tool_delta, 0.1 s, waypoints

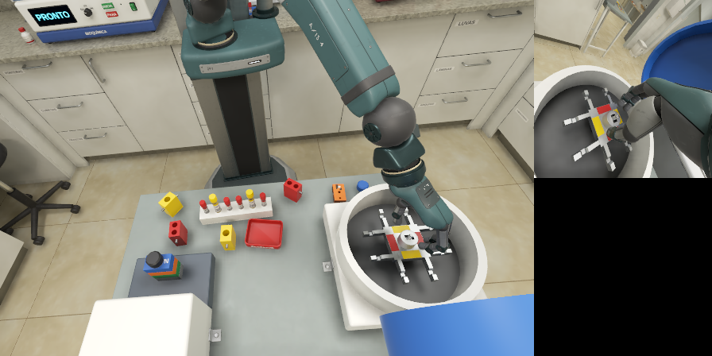R 243 501 228, -1 100 -3, 60 -2 -80, 45, tips 15 17 125, 24 77 125, 7 77 125. Base. Camera 669, -7 80 60, 100 8 0

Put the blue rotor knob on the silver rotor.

R529461448500500500499t500499500i500500500m500501500 B500500500
